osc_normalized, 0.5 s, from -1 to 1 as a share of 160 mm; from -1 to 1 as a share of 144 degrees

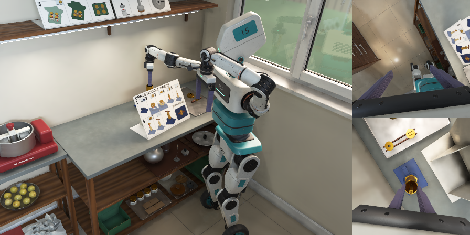R 400 -633 200, 1 0 -100, 25 97 0, 38. L 333 167 452, 0 0 -100, 0 -100 0, 128. Base. Camera 956 1436 1222, -30 -80 -52, -94 33 5

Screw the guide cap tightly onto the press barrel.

[-0.178, -0.029, 0.439, -0.001, 0.000, 0.038, -0.23, 0.000, 0.000, 0.000, 0.000, 0.000, 0.000, -1.00, 0.000, 0.000, 0.000]
